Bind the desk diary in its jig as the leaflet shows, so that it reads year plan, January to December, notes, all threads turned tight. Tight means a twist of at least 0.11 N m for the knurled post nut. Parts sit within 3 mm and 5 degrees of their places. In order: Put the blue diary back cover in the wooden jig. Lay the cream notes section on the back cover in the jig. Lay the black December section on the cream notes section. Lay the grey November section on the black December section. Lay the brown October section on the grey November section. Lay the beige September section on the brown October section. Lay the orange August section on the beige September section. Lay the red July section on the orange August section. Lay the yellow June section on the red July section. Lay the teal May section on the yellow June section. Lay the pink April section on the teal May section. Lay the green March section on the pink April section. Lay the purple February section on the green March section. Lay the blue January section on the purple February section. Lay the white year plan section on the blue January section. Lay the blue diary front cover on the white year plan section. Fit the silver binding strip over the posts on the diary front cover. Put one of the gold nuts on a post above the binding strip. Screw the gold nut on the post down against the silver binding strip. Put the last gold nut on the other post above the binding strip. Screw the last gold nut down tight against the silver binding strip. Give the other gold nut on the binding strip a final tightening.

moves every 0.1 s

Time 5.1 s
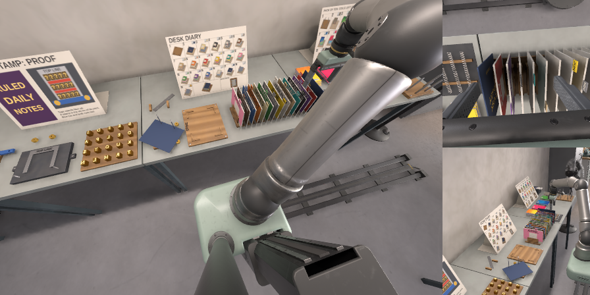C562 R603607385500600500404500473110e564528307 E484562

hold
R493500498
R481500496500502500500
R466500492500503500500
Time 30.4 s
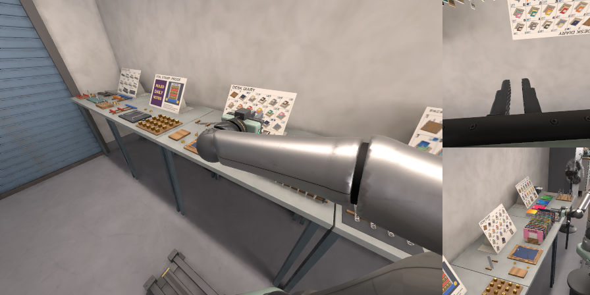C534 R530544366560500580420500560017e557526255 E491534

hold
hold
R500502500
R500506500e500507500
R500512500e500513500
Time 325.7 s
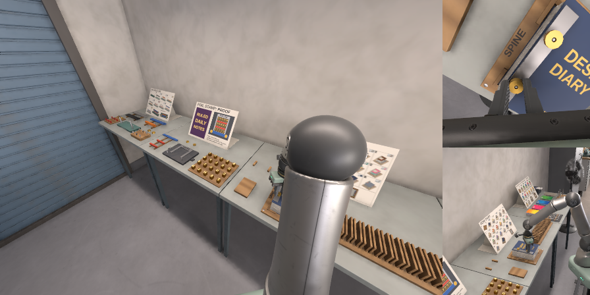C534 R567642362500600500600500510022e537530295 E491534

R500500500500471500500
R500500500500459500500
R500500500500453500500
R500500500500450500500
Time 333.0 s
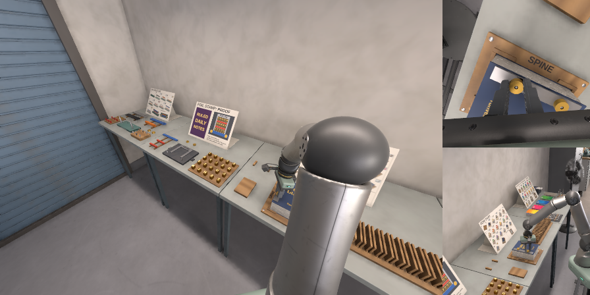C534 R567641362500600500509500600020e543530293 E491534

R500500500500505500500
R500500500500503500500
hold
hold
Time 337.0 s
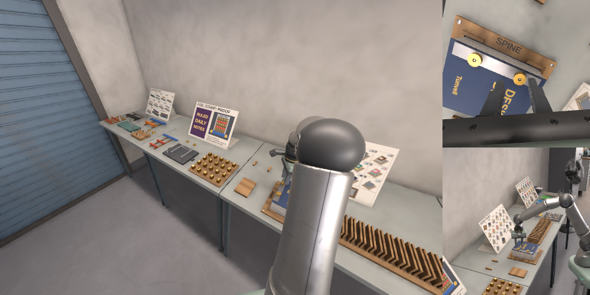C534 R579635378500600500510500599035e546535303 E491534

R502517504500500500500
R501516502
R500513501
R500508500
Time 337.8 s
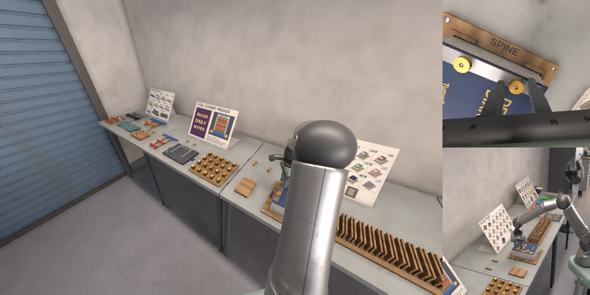C534 R579642379500600500510500599020e547537307 E491534

R500500500
hold
hold
R500500500500503500500
R500500500500506500500e503500499
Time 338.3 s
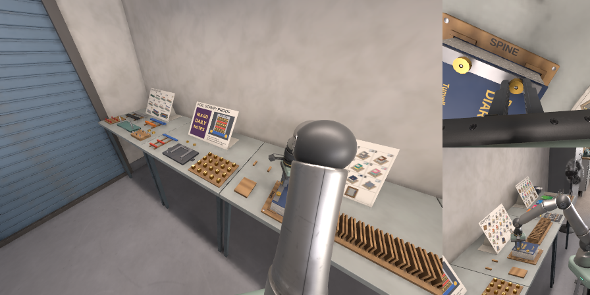C534 R579642379500600500513500599020e547537307 E491534

R500500500500508500500
R500500500500508500500
R500500500500506500500
R500500500500504500500
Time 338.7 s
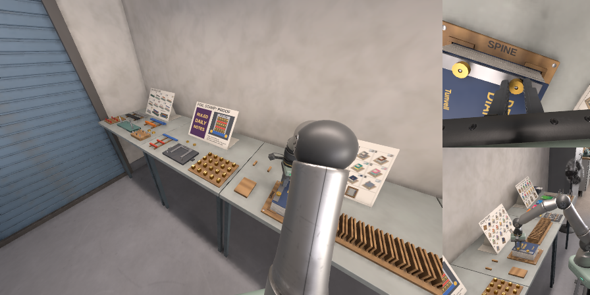C534 R579642379500600500521500598020e547537307 E491534

R500500500500503500500
hold
hold
R500500500500501500515
hold
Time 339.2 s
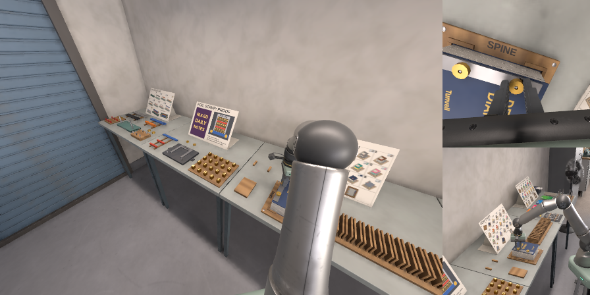C534 R579642379500600500522500598020e547537307 E491534

hold
hold
R500494500500500500505
R500484499
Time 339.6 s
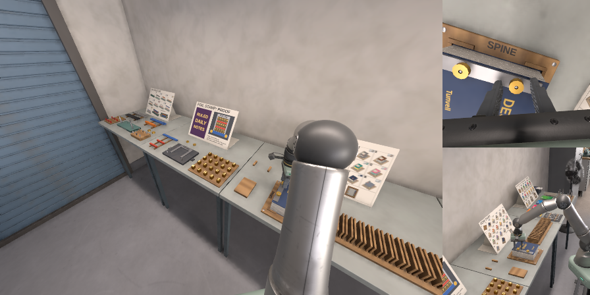C534 R579641379500600500523500597040e547537307 E491534

R499471496
R496459489
R492456480
R489460472
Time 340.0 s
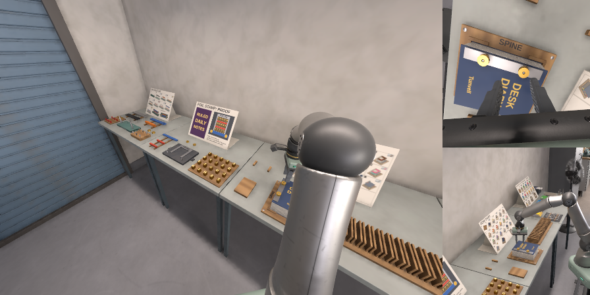C534 R578627375500600500523500597040e544531297 E491534

R490469473
R493478480
R496488489
hold
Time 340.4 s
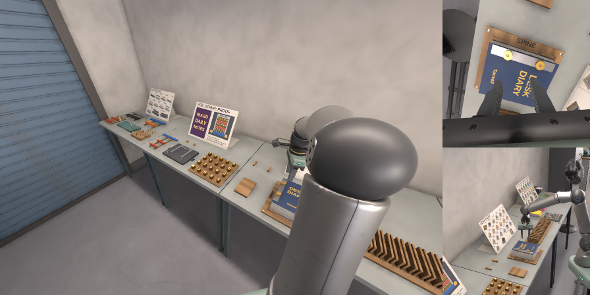C534 R574614365500600500523500597040e540527286 E491534

hold
R500500500
hold
hold
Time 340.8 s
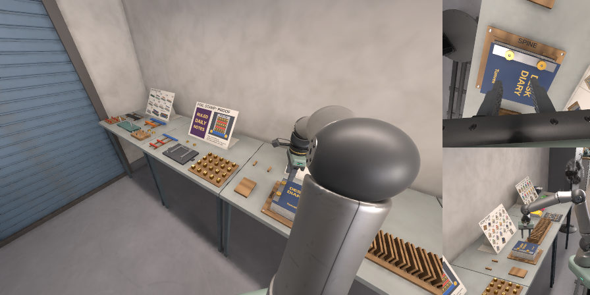C534 R574614365500600500523500597040e540527285 E491534

R500500501
hold
hold
hold
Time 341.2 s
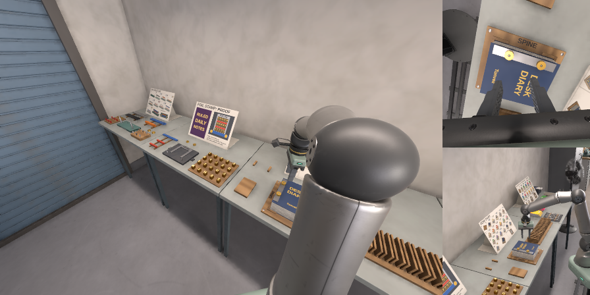C534 R574614365500600500523500597040e540527285 E491534

hold
hold
hold
hold
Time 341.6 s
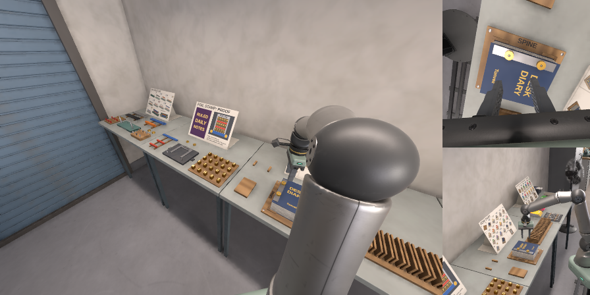C534 R574614365500600500523500597040e540527285 E491534

done
